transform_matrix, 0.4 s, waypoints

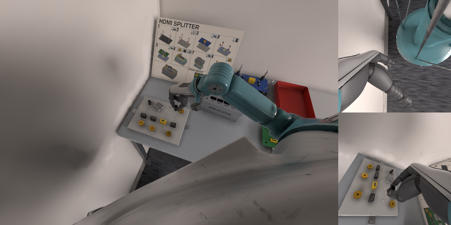R 381 -193 976, -5 13 -99, 93 36 0, 1, tips 15 35 124, 16 58 125, 6 44 66. L -22 256 596, -71 0 -70, -70 3 71, 96, tips 15 12 123, 21 -106 124, 4 -106 125. Base. Head -26 57. Camera 106 -30 1430, 49 -23 -84, -43 -90 0
right matrix: -0.354 0.934 -0.046 0.381 0.924 0.357 0.133 -0.193 0.141 0.004 -0.990 0.976; gripper: 0.001; thumb: 0.015 0.035 0.124; index: 0.016 0.058 0.125; middle: 0.006 0.044 0.066
left matrix: -0.018 -0.702 -0.712 -0.022 -1.000 0.028 -0.003 0.256 0.022 0.711 -0.703 0.596; gripper: 0.096; thumb: 0.015 0.012 0.123; index: 0.021 -0.106 0.124; middle: 0.004 -0.106 0.125
base: 0.000 0.000 0.000
head: -0.445 1.001

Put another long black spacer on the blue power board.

right matrix: -0.288 0.957 -0.042 0.395 0.947 0.291 0.138 -0.290 0.145 0.000 -0.989 1.001; gripper: 0.000; thumb: 0.017 0.045 0.121; index: 0.018 0.048 0.122; middle: 0.006 0.044 0.063
left matrix: -0.018 -0.703 -0.711 -0.022 -1.000 0.028 -0.003 0.257 0.022 0.711 -0.703 0.596
head: -0.443 1.001
